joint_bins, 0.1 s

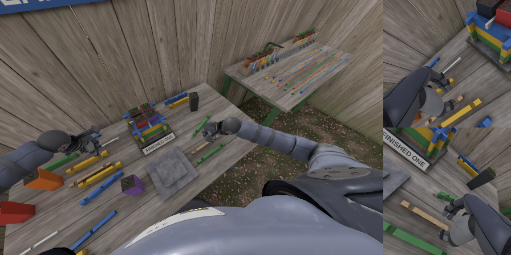R joints 22 53 -48 118 33 -63 35, 443 -207 86, -10 -3 -99, 94 34 -10, 27, tips 15 26 124, 24 68 125, 6 68 125, -10 40 66, -21 39 60. L joints 44 68 -62 112 47 -70 64, 478 341 143, -20 -6 -98, -93 -29 21, 19, tips 15 -30 124, 24 -64 125, 7 -64 125, -10 -40 66, -22 -39 59. Torso joints 798. Base. Camera 120 -18 699, 56 -15 -82, -26 -97 0

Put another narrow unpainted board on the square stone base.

126 123 126 122 123 132 128 74 128 128 128 128 128 128 128 128 128 128 128 128 128 128 128 120 136 127 120 132 142 124 57 128 128 128 128 128 128 128 128 128 128 128 128 128 128 128 128 128 128 128
